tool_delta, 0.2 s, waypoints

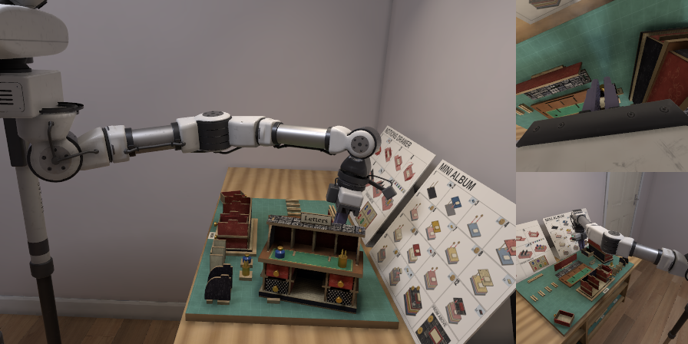R 196 404 855, -17 98 1, -11 -1 -99, 9. Base. Camera 506, 1 29 96, 100 -3 0

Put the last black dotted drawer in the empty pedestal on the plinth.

R475491477500502517491 B500500500
